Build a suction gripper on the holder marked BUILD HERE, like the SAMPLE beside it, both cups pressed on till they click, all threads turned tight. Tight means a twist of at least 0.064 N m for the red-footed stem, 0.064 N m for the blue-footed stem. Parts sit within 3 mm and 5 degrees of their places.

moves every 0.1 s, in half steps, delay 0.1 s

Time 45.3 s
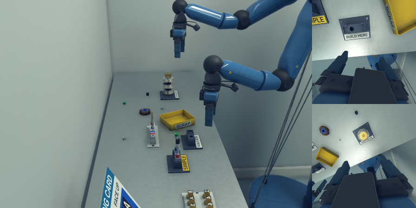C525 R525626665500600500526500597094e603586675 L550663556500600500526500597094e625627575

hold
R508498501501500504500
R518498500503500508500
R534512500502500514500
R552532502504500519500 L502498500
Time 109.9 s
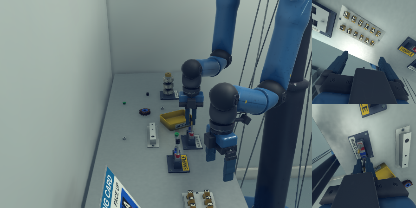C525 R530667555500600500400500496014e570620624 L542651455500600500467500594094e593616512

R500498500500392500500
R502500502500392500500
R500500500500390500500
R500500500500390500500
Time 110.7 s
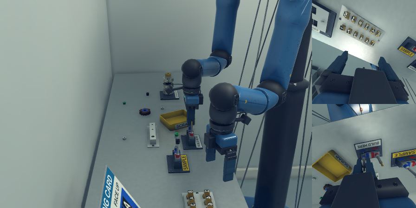C525 R530666555500600500513500401014e570620624 L541651455500600500467500594094e593616512

R502500502500398500500
R500498500500438500500
R500500500500478500500
R500500500
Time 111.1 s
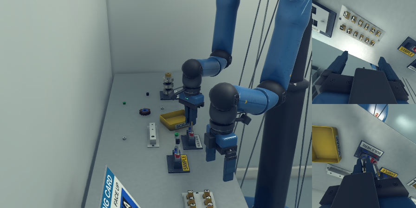C525 R530666555500600500566500425014e570620624 L542651455500600500467500594094e593616512

hold
R500498500500502500486
R500498500500506500500
R500500500500516500500
R500500500500540500500
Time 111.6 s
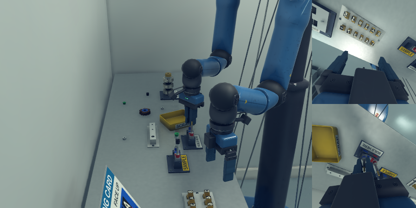C525 R530666555500600500565500424014e570620624 L542651455500600500467500594094e593616512

R500500500500568500500
R500500500500590500500
R500500500500602500500
R500500500500608500500
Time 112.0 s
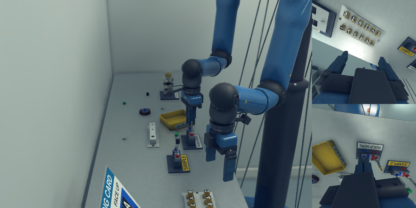C525 R530666555500600500523500403007e570620624 L542651455500600500467500594094e593616512

R500500500500610500500
R500500500500610500500
R500500500500610500500
R500500500500610500500
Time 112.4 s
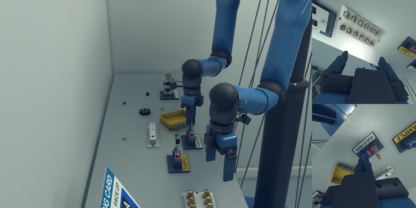C525 R530666555500600500444500417007e570620624 L542651455500600500467500594094e593616512

R500502502500610500500
R500502502500608500500
R500502502500608500500
R500502500500610500500
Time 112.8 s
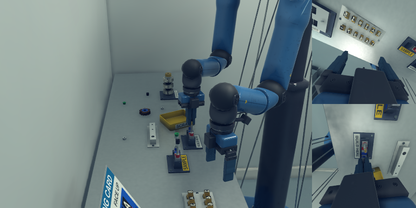C525 R530666555500600500401500484007e570620624 L542651455500600500467500594094e593616512

R500502500500610500500
R500502500498610500500
R500502500498610500500
R500502500500608500500
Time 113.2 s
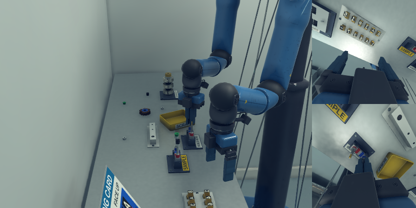C525 R530666555500600500422500562007e570620624 L542651455500600500467500594094e593616512

R500502500500610500500
R500502500500610500500
R500502500500610500500
R500502500500610500500
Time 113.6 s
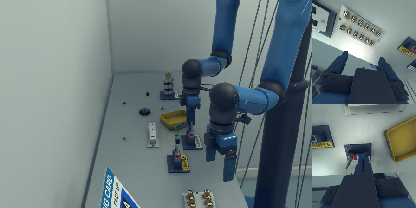C525 R530666555500600500483500598007e570620624 L542651455500600500467500594094e593616512

R500502500500608500500
R500502500500608500500
R500502500500610500500
R500502500500610500500
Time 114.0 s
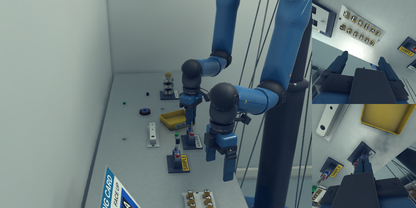C525 R530666555500600500568500573007e570620624 L542651455500600500467500594094e593616512

R500502500500610500500
R500502500500610500500
R500502500500602500500
R500502500500564500500
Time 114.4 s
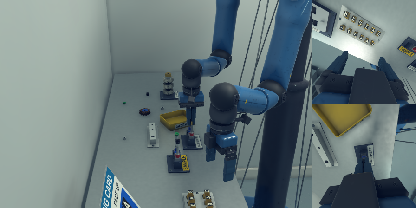C525 R530666555500600500600500499007e570620624 L542651455500600500467500594094e593616512

hold
hold
R500502500500500500500
hold
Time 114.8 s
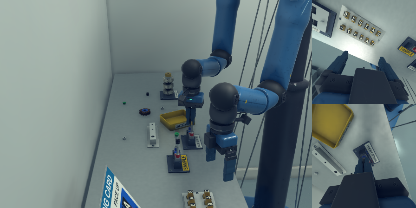C525 R530666555500600500596500471007e570620624 L542651455500600500467500594094e593616512

R500502500500498500510
R500502500500494500507
R500502500500484500500
R500502500500458500500
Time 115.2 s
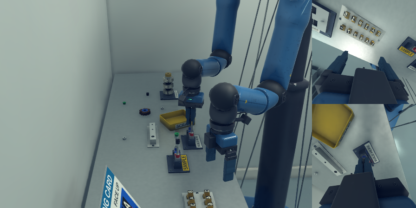C525 R530666555500600500596500472007e570620624 L542651455500600500467500594094e593616512

R500500500500430500500
R500500500500410500500
R500500500500398500500
R500498500500392500500
